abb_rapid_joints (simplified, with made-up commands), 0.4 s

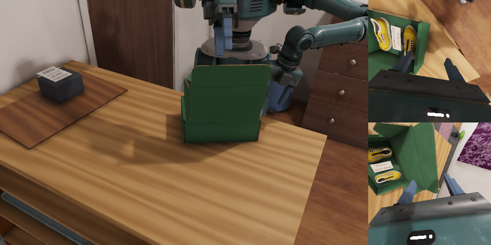R joints 115 20 -99 85 87 -70 140, 585 -28 324, 55 15 -82, 78 26 57, 70. L joints 81 45 -86 106 -92 75 -109, 451 126 108, 4 -26 -96, -18 95 -26, 79. Torso joints 397. Base. Camera 1357 -3 653, -79 -13 -59, -17 99 1
T_ROB_R: MoveAbsJ [115.4,20.4,-99.2,85.3,86.7,-69.6,139.7], v10, fine, tool0;
T_ROB_R: g_MoveTo 70.3;
T_ROB_L: MoveAbsJ [80.7,44.9,-86.2,106.4,-91.8,74.8,-108.5], v10, fine, tool0;
T_ROB_L: g_MoveTo 79.4;
Set_torso [396.6];
Set_base [0.0,0.0,0.0];

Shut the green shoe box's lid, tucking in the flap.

T_ROB_R: MoveAbsJ [114.0,13.6,-99.7,75.5,85.7,-71.0,144.1], v100, fine, tool0;
Set_base [0.0,-0.1,0.0];
